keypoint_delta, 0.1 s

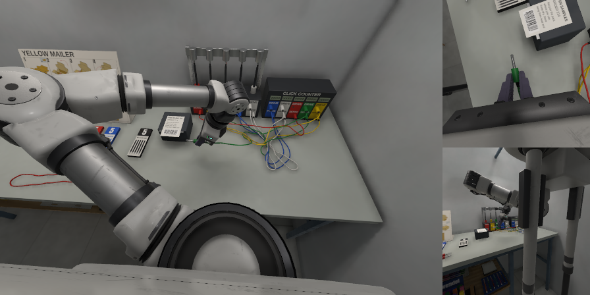R -77 462 366, -49 87 7, 15 0 99, 13. Base. Head 4 54. Camera 585, 0 81 59, 100 0 0

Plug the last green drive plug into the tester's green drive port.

R508495517506500547512500518 E499500
